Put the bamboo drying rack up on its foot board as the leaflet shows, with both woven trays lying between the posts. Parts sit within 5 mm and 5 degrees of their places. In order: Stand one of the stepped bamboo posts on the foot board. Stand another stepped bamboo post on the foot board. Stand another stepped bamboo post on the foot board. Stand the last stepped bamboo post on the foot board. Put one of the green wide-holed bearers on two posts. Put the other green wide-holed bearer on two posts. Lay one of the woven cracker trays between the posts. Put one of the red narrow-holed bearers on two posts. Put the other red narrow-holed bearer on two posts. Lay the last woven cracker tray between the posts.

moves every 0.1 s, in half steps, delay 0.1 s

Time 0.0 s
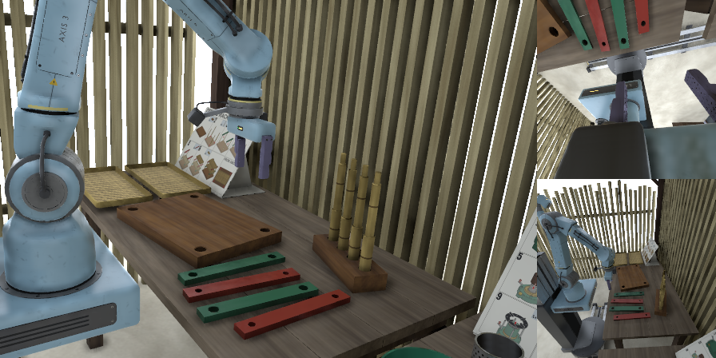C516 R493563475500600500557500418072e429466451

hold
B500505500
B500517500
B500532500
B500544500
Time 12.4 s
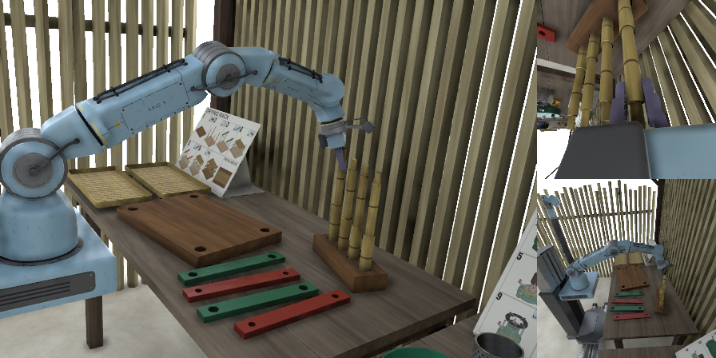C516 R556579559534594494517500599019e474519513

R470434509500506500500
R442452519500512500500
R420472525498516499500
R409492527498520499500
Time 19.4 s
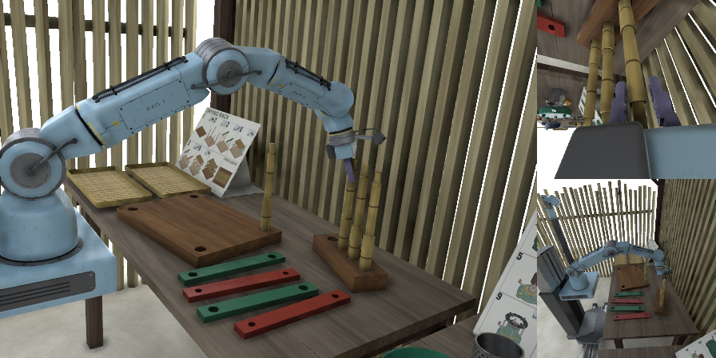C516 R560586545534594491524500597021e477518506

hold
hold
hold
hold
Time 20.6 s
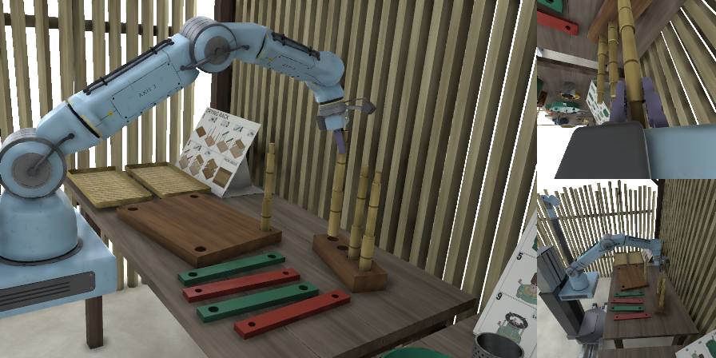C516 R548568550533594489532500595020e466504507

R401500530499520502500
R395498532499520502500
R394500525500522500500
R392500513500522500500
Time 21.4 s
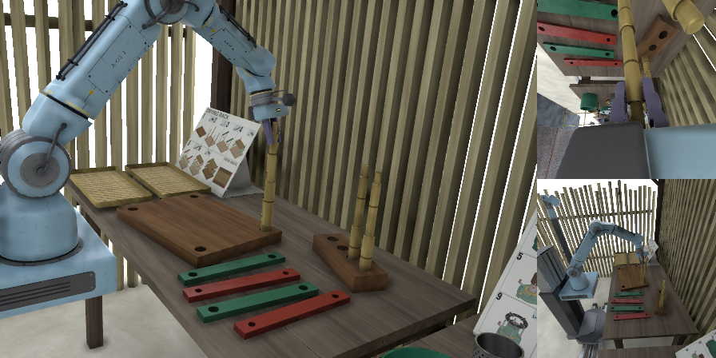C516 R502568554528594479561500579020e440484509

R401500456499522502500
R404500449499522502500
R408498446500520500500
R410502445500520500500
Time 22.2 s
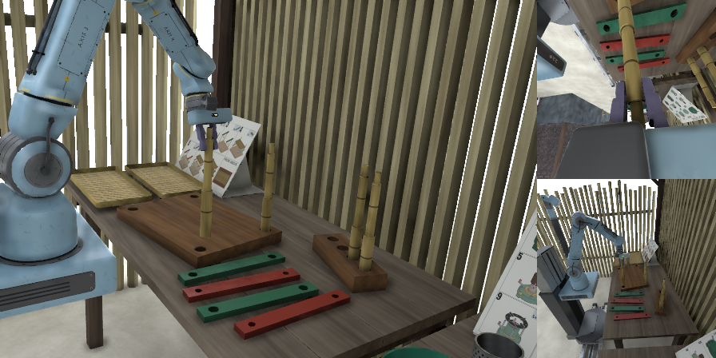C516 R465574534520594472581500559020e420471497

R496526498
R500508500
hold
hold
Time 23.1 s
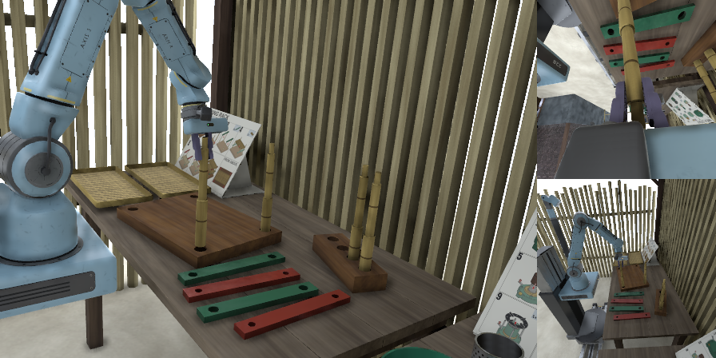C516 R465577535520594472581500559020e422473499

R500522500500500500500
R498524499
R500528500
R502528501
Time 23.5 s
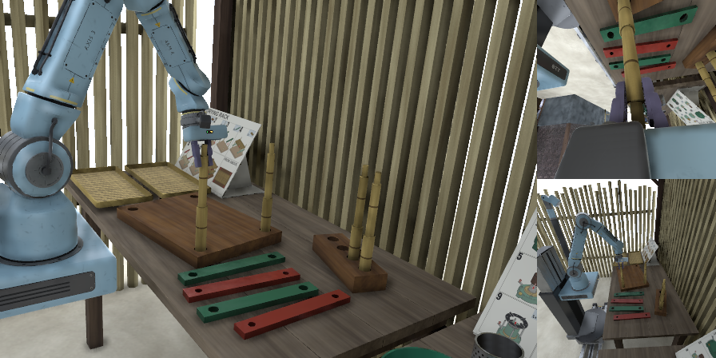C516 R465582535520594472581500559020e424474502

R500524500
R498514499
hold
hold
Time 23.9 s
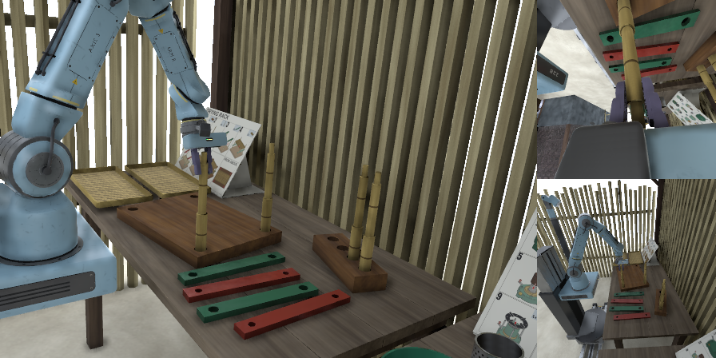C516 R465585535520594472581500559020e426475504

hold
R500502500500500500514
hold
hold
hold
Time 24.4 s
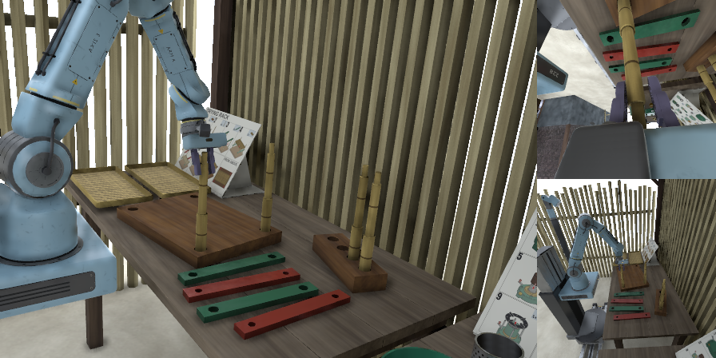C516 R465586535520594472581500559034e426476504

hold
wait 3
R497480501
R492458503
R490432509
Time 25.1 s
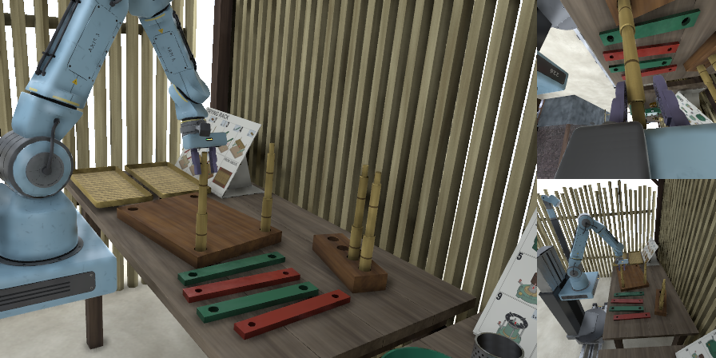C516 R465581535521594472581500559034e423474502

R498416516500498500500
R533428514499492502500
R574452505499486502500
R600478499500482500500
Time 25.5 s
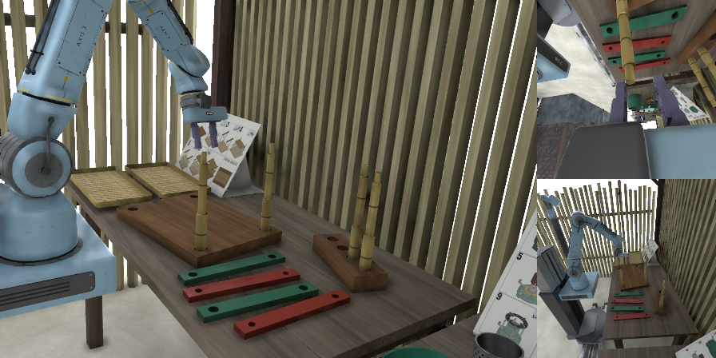C516 R469567538521594473578500562034e421472497

R606492495500482500500
R608498495500480500500
R611500494500480500500
R609500494500480500500
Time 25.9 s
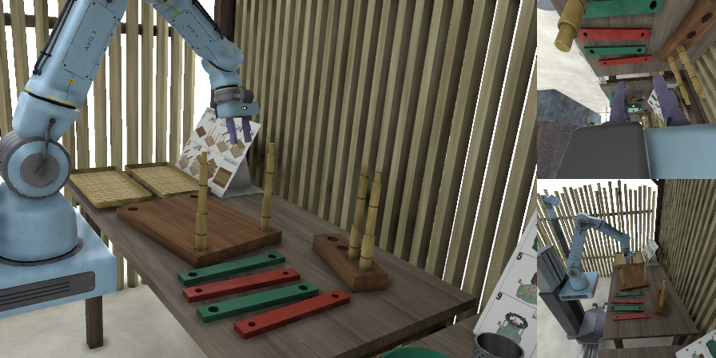C516 R492565537524594476569501573034e432476498

R609500494501480498500
R609500494501480498500
R609498494500480500500
R606500495500480500500
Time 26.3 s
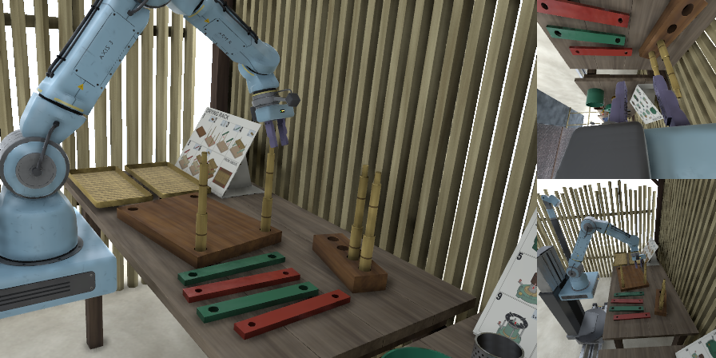C516 R516565535528594480557501582034e445483499

R609500494501480498500
R607502493501482498500
R608506495500482500500
R604512496500480500500
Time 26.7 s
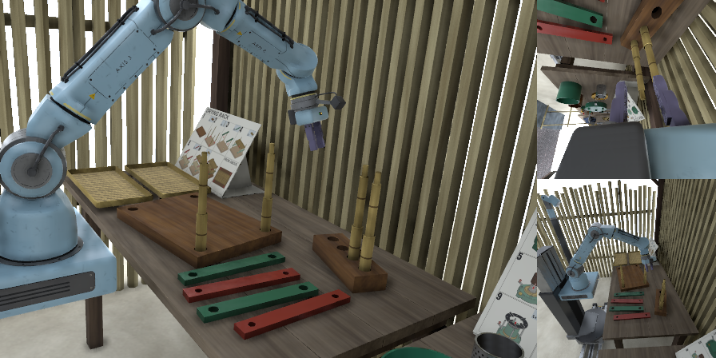C516 R540565533530594484545501589034e460494499

R597514495501480498500
R576514495501486498500
R553514498500490500500
R526506500
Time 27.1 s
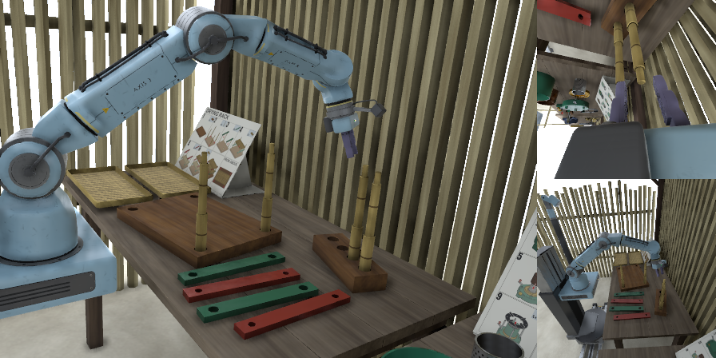C516 R558568532532594488533501594034e472507500

R508502501
R499500502501500498500
hold
hold
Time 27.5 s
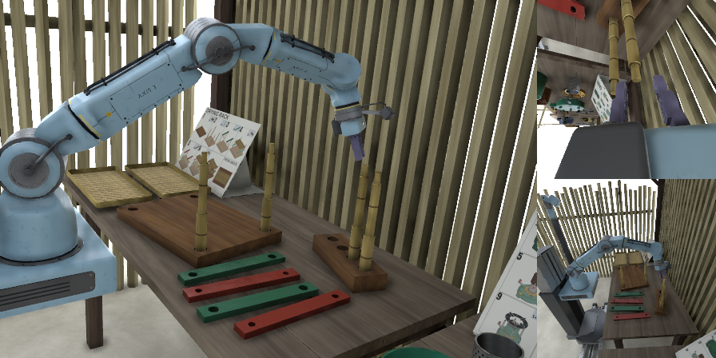C516 R560569532532594488532501595034e472508500

hold
R504516500
R510532498
R514546497502498501500
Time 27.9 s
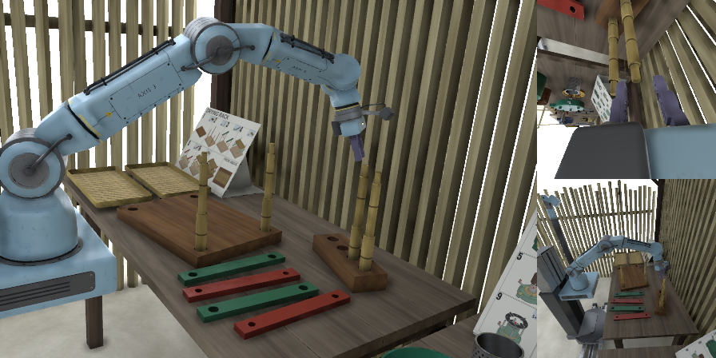C516 R561571532532594488532501595034e474509500

R514548497
R513548495
R512542496
R508534497
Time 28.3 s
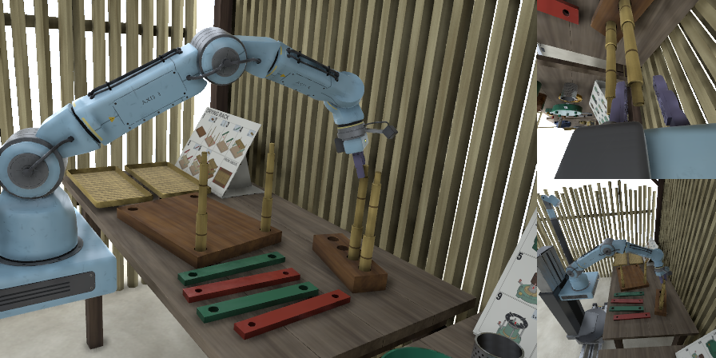C516 R564581531532594489531500595034e477514500

R508526497
R503514497
hold
hold
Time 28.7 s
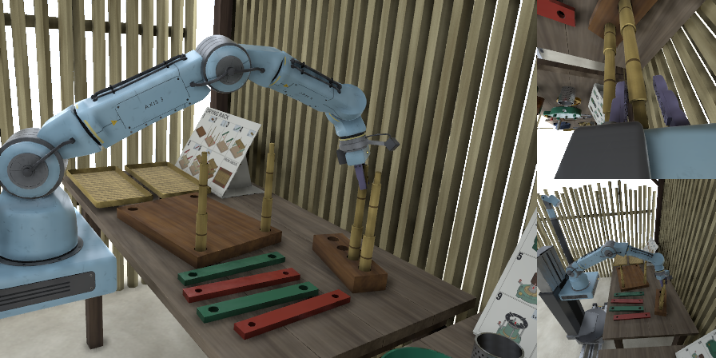C516 R565586531532594489531500595034e478516500

R500500500500500500466
hold
hold
hold
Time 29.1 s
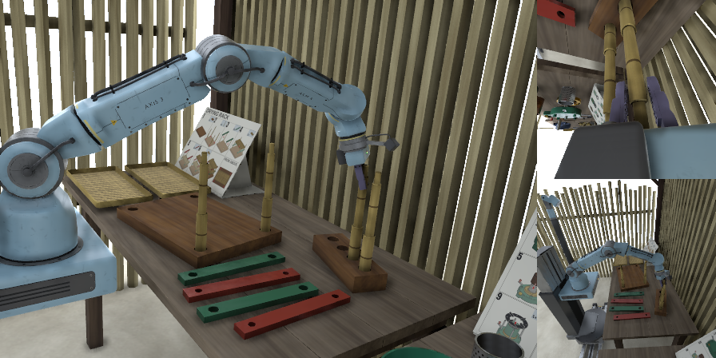C516 R565586531532594489531500595021e478516500

hold
hold
hold
hold
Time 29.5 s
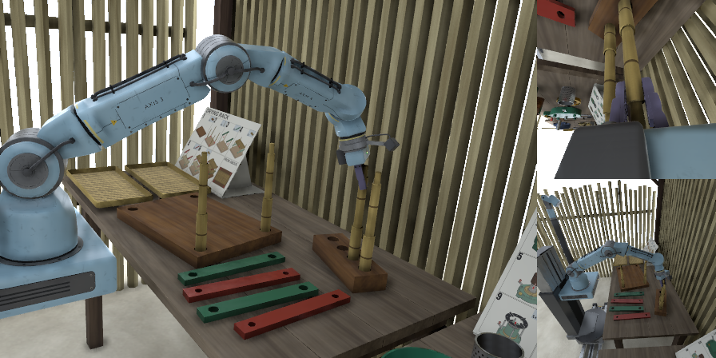C516 R565586531532594489531500595020e478516500

R500480500
R500458500
R499436502
R499428508
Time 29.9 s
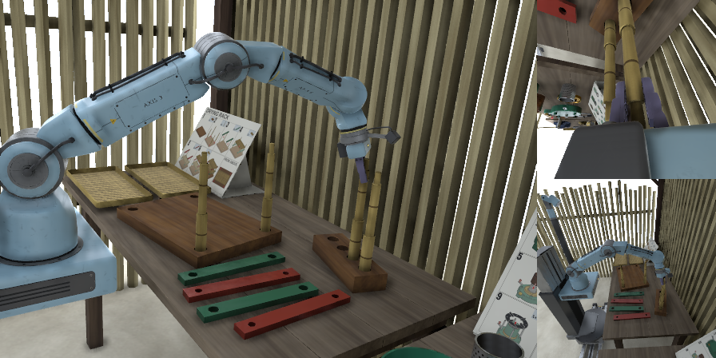C516 R565578531532594489531500595020e477514500

R489438537500496500500
R478456569498492499500
R468478593498490499500
R465494600500488500500
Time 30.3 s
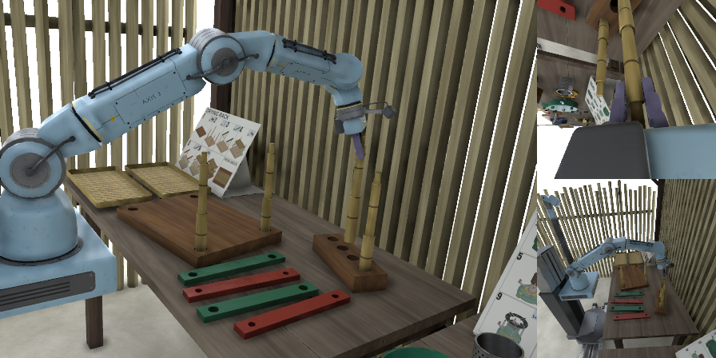C516 R561568544533594490526501596020e474514507

R458500600500488500500
R451500597500488500500
R441500590500486500500
R433502582500486500500
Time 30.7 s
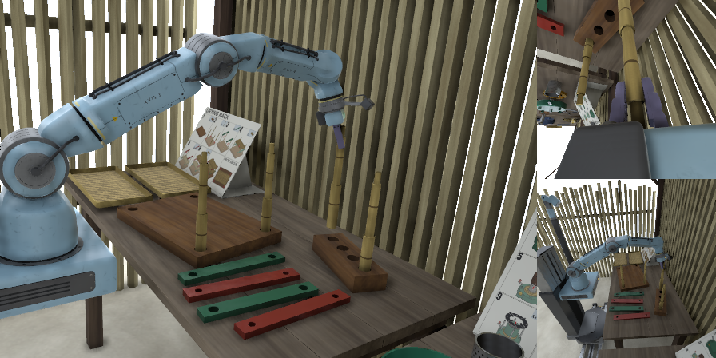C516 R548568567534594494515501599020e469515517

R423500574500486500500e466472518
R415498568502486501500
R413500563502486501500
R412500561500488500500
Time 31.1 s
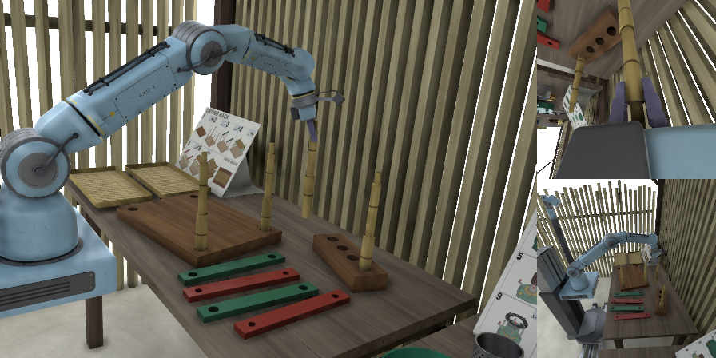C516 R532568580534594498506500600020e461508521

R412500561500488500500
R412500561500486500500
R412500561500486500500
R412500561499486502500
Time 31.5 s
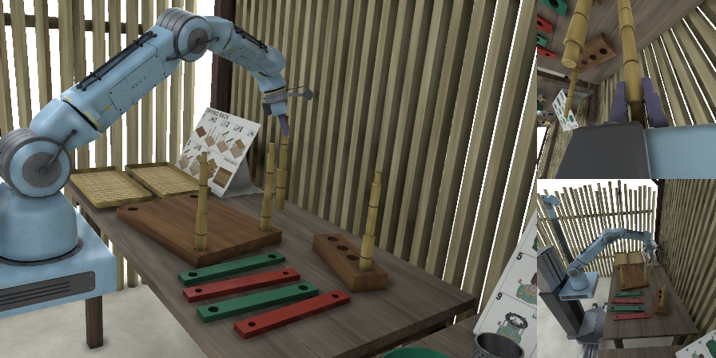C516 R513568594535594501496500600020e452503526

R412498561499488502500
R414500561500488500500
R411500562500486500500
R412500561500486500500
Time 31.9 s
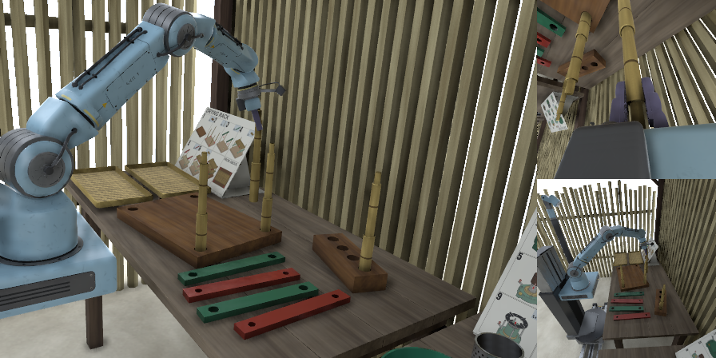C516 R494568608534594504486501599020e443502533

R412500561500486500500
R412502561500486500500
R412502561500486500500
R411500562500486500500
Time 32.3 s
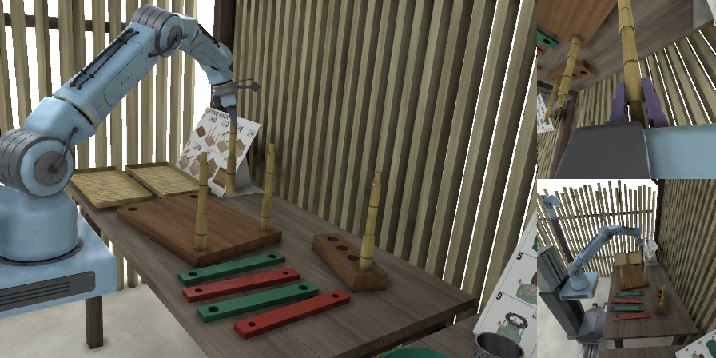C516 R475569621533594507476501597020e435504540

R412498561500488500500
R414502560500488500500
R417514558500486500500
R427528550500488500500
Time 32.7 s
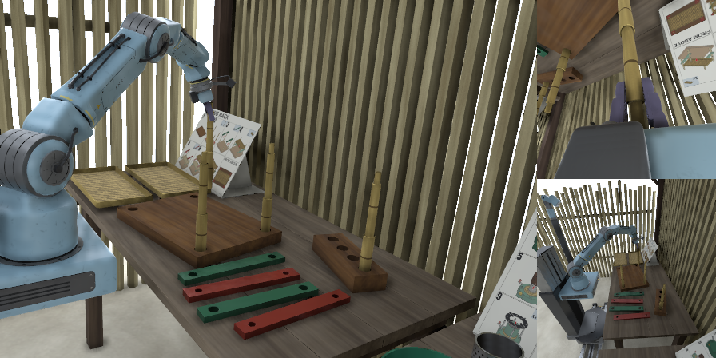C516 R454571636533594511465501594020e426509549

R455538531
R482538512500498500500
R497524501
hold
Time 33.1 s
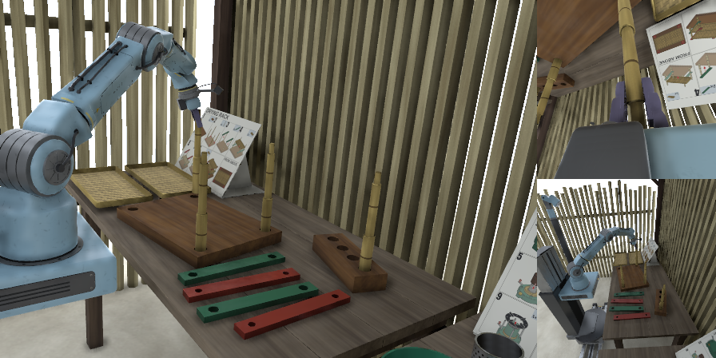C516 R450577638532594511464502593020e423513553

R500500500
hold
hold
hold
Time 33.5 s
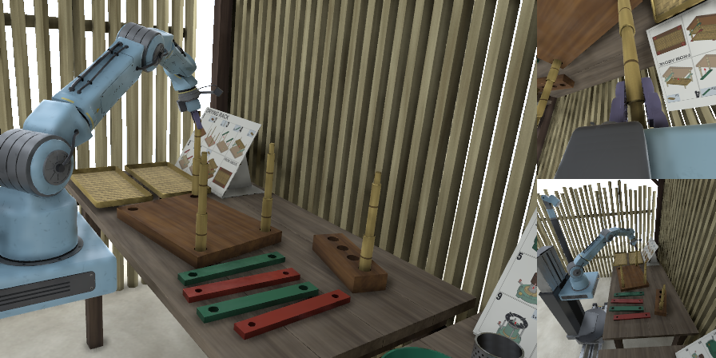C516 R450577638532594511464502593020e423514553

R500506500
R498514499
R498520499
R500522500
R503524499
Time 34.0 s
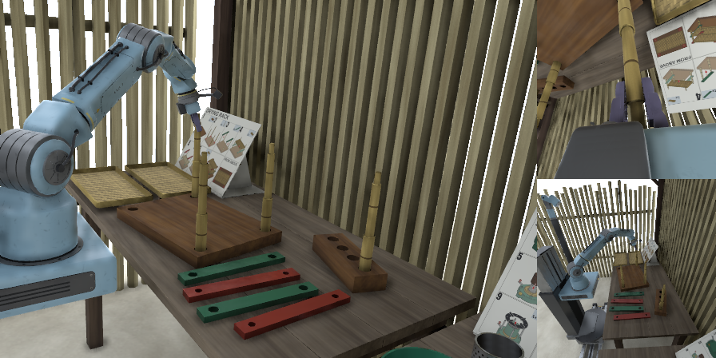C516 R449580638532594511463501593020e424515553

R503526499
R501524498
R500522500
R502514501
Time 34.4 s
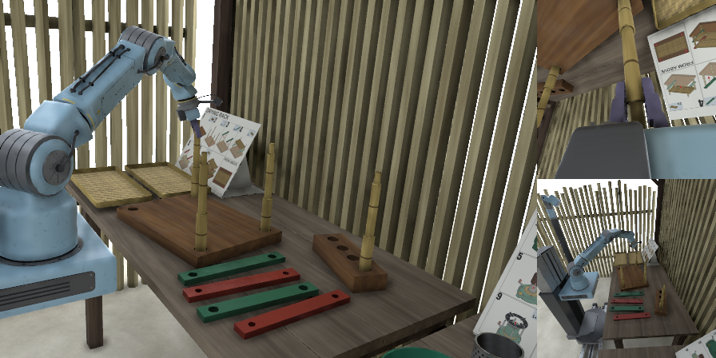C516 R449586638532594511464501593020e424516554

hold
R502508501
hold
R502508501500500500514
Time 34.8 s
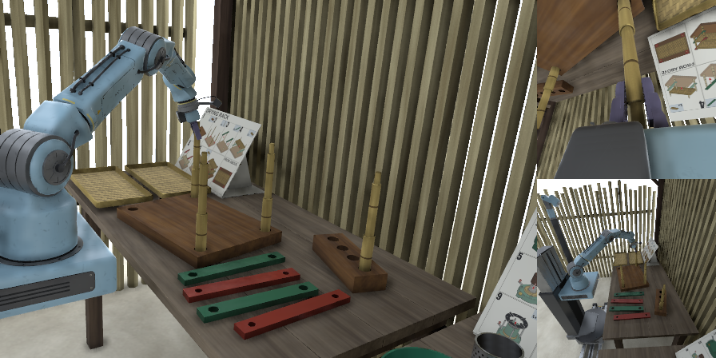C516 R449586638532594511464501593020e424516554

hold
hold
hold
hold
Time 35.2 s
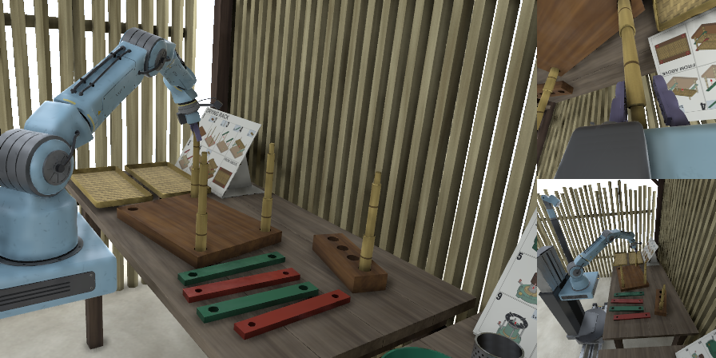C516 R449587638532594511464501593034e424516554

R500500500
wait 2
R498482495
R495460491
R489432489
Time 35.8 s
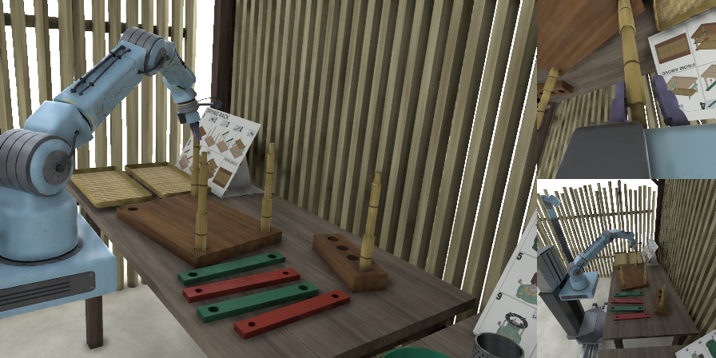C516 R449584638532594511464501593034e424514553

R487418484
R511426463500506500500
R542450442500510500500
R566474430500514500500
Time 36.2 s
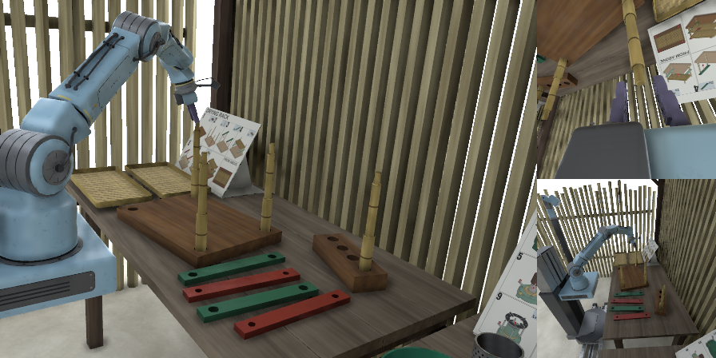C516 R452568630532594510467501594034e424503545

R574490427500514500500
R576498428498514499500e539470449
R576498428500514500500
R577498424500514500500
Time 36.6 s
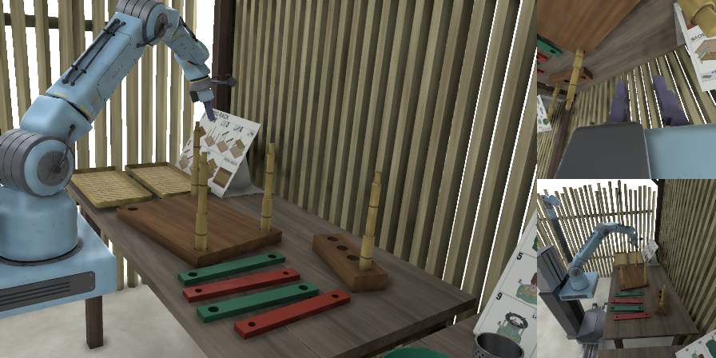C516 R466567616533594507476501597034e432495533

R577496424500514500500
R578498427500514500500
R576498428500514500500
R577498426500514500500
